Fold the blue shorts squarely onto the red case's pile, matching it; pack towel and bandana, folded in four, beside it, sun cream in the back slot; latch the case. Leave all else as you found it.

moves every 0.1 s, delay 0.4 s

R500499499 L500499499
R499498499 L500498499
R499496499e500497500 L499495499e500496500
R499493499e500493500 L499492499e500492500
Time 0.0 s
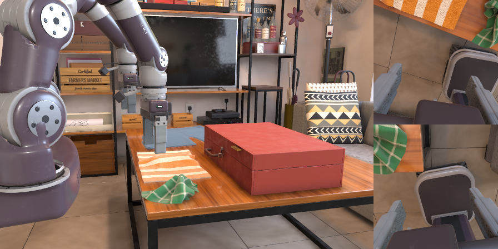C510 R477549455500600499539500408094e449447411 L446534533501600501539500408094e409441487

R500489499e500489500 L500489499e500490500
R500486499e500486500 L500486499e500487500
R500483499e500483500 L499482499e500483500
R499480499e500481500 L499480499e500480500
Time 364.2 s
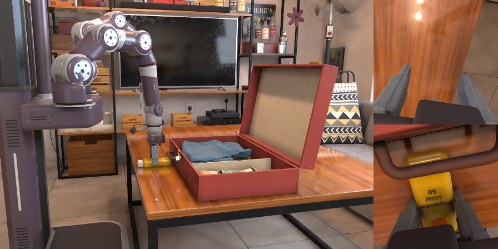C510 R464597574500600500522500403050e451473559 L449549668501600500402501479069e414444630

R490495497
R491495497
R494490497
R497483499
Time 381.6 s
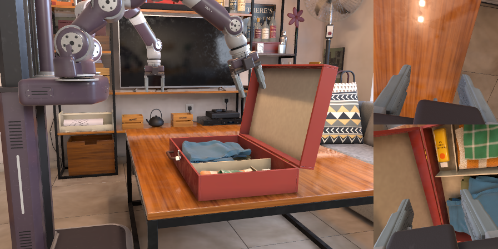C510 R556516523535593508409536480070e475432509 L458526660501600500402501481069e421423623

L499498499
hold
R498498498499499500500 L500499497500498500497
R491498497497494501500 L504498489500492500497
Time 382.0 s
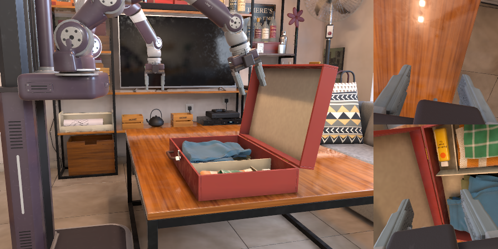C510 R556515523535593508409536480070e475429509 L458525660501600500402501481069e422420623

R483498495494488503503 L508498480500487500500
R480497494493486503500 L510498476499484499500
R480498494493487504500 L510498476499483499497
R481498495492487504500 L510498477499484499500
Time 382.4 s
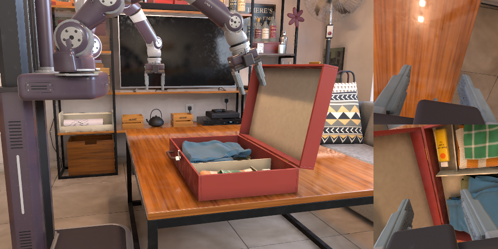C510 R555514523535594508409535478070e475429509 L458525659501600500403501478066e422420623

R481497495492486503503 L510498477499484499500
R480497494493486504500 L510498477498483500500
R480497494493487504500 L510498476498483500496
R481498495492487504500 L510498476499484499500
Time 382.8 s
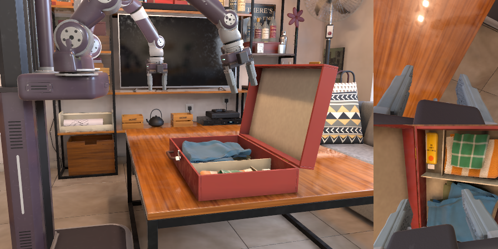C510 R547514521529596504414527457073e472425509 L463524649502600500411501455063e423418618

R481498495492487504503 L510498477499484499500
R481497494493487503500 L510498477499484499500
R481497494493486503500 L510498477499484499495
R481497494492486504500 L510498477499484499500
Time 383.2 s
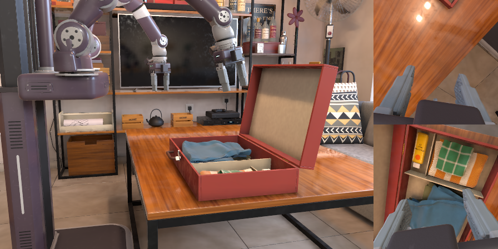C510 R539513518523597499424517437076e468421509 L468524638503600499425501434059e425417614

R481497494493487504500 L511498478499484499500
R482498496496485503500 L512497484499484498500
R484497497499483502503 L513497490499485497497
R484497496500483502500 L513496493499485496500
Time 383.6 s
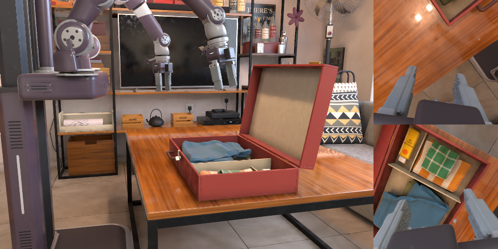C510 R531512516519598492439506421079e464417510 L472523628504600498444501417054e426416609

R485497496500483502500 L513496493499485496500
R485497496500483502500 L513496493499485496500
R485497497500484502500 L514496493500485496497
R484498497500484502500 L514496493500485496500
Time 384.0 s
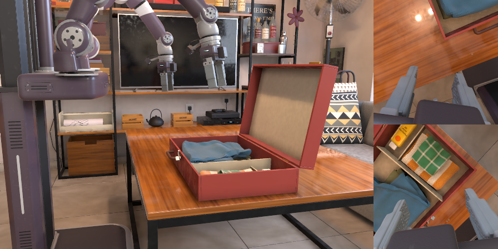C510 R523511515518598492460500408082e459414509 L478523622507600499466501406051e428416605

R484498496500483503500 L513497493499486496500
R484497496500483502500 L513497493499486496500
R484497496500483502503 L513496493500485496496
R484497496500483502500 L513496493500485497500
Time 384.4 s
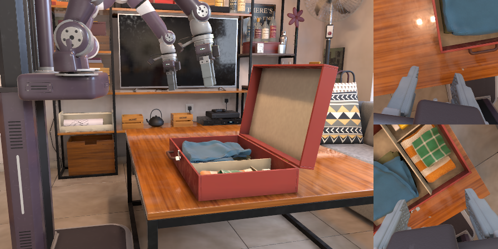C510 R517511513517599496485499401082e455410507 L484521619513599501489502401048e429416604

R485497497500484502500 L515496495500487495500
R491498498500491502500 L521497500501492490500
L527498505503497486500
L530498508504500485500
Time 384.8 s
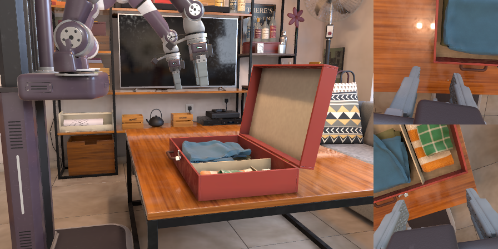C510 R510510512514599501512499401085e451408505 L490520616518598503512501401044e430416601

L531498508504501484497
L531497508504501483500
R499499500 L530496508504501484497
L529497507504500484500
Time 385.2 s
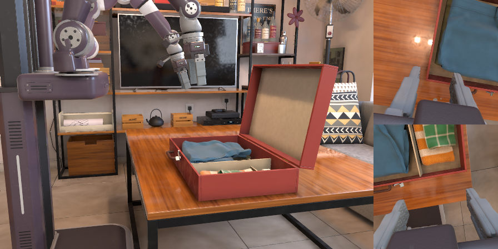C510 R507509511512599502523500403085e449407504 L501519616533594508522501403044e432418600

L529497507504500484500
L528498507504500485500
L527499507504500486500
L526499507504501487500
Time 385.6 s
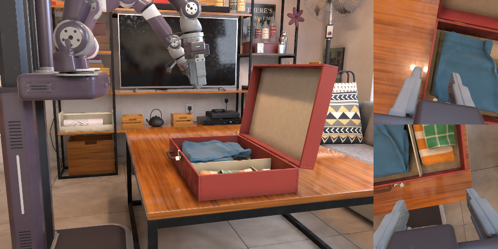C510 R507509511512599502523499403085e449407504 L515518620553584512522500402040e435421601

L525499507504501487500
L525499507504500487500
L525499507503500487500
L525499506503500487500
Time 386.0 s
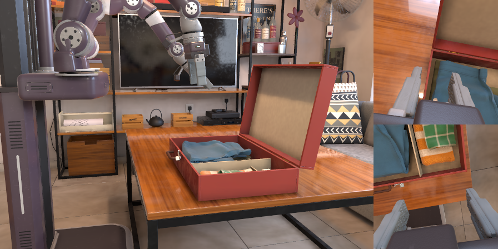C510 R507509511512599502523499403085e449407504 L527518622570570516522501402040e439427602

L525499506503500487500
L524500506503500490500
L523501506502501492500
L522501506502501493500
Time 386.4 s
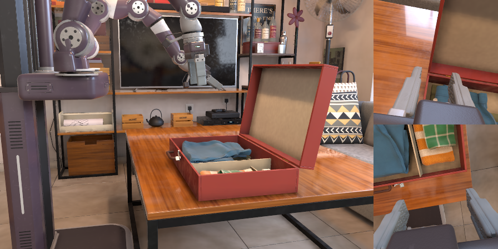C510 R507509511512599502523499403085e449407504 L539518625581555519522501402040e445435604

L521501506502500494500
L522500506501500494500
L520501505501501494500
L511500503
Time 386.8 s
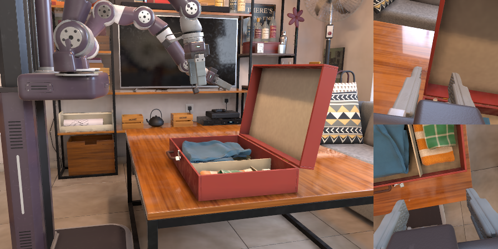C510 R507509511512599502523499403085e449407504 L550519628588543520522500402040e451444605

hold
hold
hold
hold
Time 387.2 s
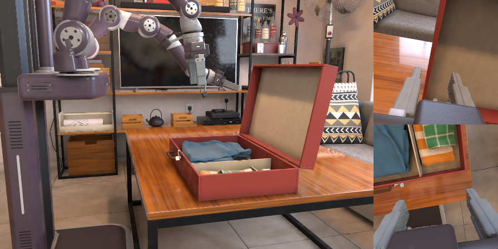C510 R507509511512599502523499403085e448407504 L560520630592535520521499402040e456452607

hold
L499499501
L500499501
hold
hold
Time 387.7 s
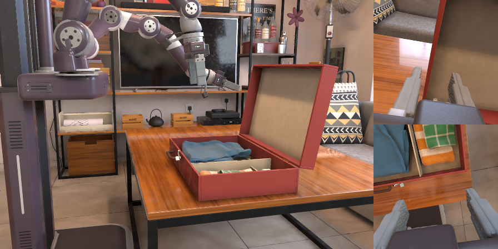C510 R507509511512599502523499403085e448407504 L560519630592535520521500402040e456453607

L499499500500500500497
L504501502
L510503505
L512504506
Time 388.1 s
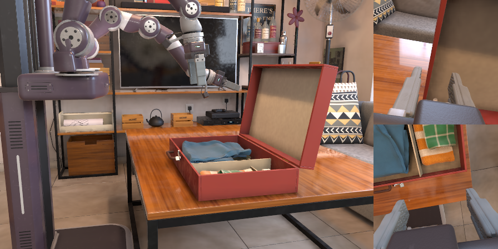C510 R507509511512599502523499403085e448407504 L560519630592535520521500402040e457453607

L512504505500499499496
L512504505
L512504505
L511503504
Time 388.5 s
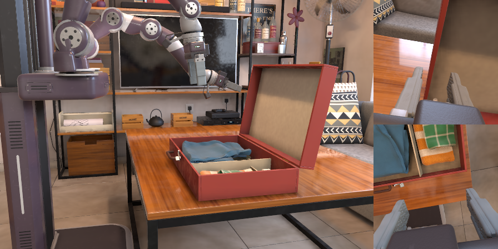C510 R507509511512599502523499403085e448407504 L563521631592535520521500402037e458456607

L511503503500500500496
L511503503
L511503503
L511502502
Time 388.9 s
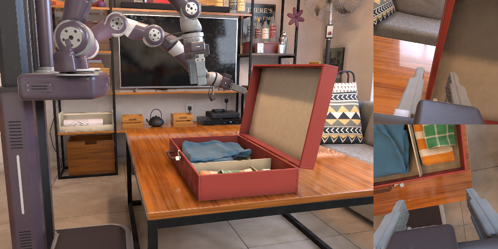C510 R507509511512599502523499403085e448407504 L569523634592534520522500402033e461462608

L509502502
L505501501
hold
hold
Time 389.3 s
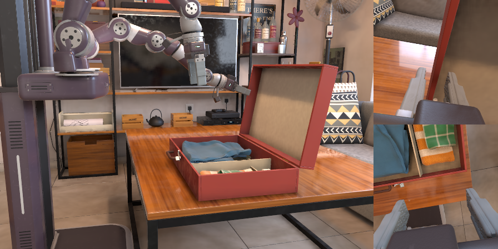C510 R507509511512599502523499403085e448407504 L575525635592535520522500402029e463468609

hold
hold
hold
hold
hold
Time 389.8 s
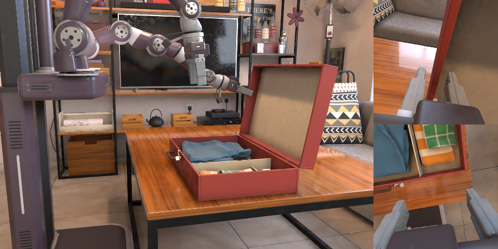C510 R507509511512599502523499403085e448407504 L577526635592534520522500402029e465472609

hold
L498499500500500500491
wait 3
L499498499500500500493
hold
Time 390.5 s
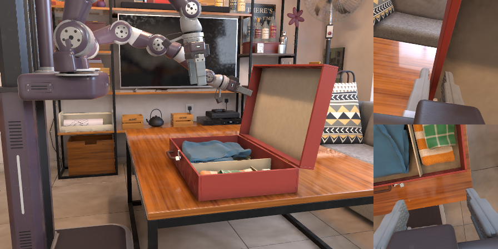C510 R507509511512599502523499403085e448407504 L577526635592534520522500402020e465472609

hold
L499499500
L499499500500500500495
hold
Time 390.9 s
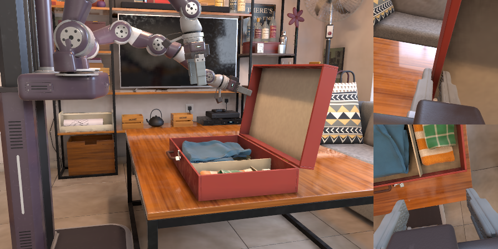C510 R507509511512599502523499403085e448407504 L577526635592534520522500402013e465472609

hold
hold
L499499500500500500495
hold
